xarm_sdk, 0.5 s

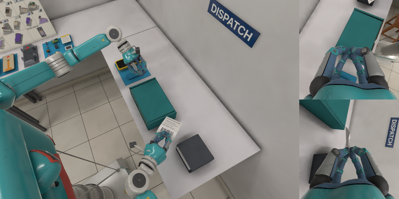R 490 -65 151, 86 39 -32, 50 -54 68, 0, tips 0 -6 123, 7 0 123, 0 7 122, -6 0 124. L 591 249 168, 16 -66 -74, -57 -67 48, 8, tips 0 11 123, 11 0 123, 0 -11 123, -11 0 123. Base. Camera 346 -222 792, 25 44 -86, 81 -58 -6
right.set_servo_cartesian([490.0, -65.2, 151.3, 115.4, -41.6, 97.1])
right.set_gripper_position(0)
right.move_thumb(0.0, -6.2, 123.4)
right.move_index(7.0, 0.0, 122.7)
right.move_middle(0.0, 7.1, 122.2)
right.move_ring(-6.1, 0.0, 124.3)
left.set_servo_cartesian([591.2, 248.9, 168.4, 147.1, -28.5, -22.9])
left.set_gripper_position(56)
left.move_thumb(0.0, 11.2, 123.5)
left.move_index(10.8, 0.0, 122.9)
left.move_middle(0.0, -10.6, 123.1)
left.move_ring(-10.6, 0.0, 123.0)
base.move(0.0, 0.0, 0.0)

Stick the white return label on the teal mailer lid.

right.set_servo_cartesian([515.8, 3.4, 150.8, 115.4, -42.1, 118.8])
right.move_thumb(0.0, 4.1, 117.8)
right.move_index(-6.0, 0.0, 114.7)
right.move_middle(-1.0, -3.9, 115.2)
right.move_ring(11.1, 0.0, 114.0)
left.set_gripper_position(57)
left.move_thumb(0.0, 11.1, 123.5)
left.move_index(10.7, 0.0, 123.7)
left.move_middle(0.0, -10.9, 123.3)
left.move_ring(-10.4, 0.0, 123.8)
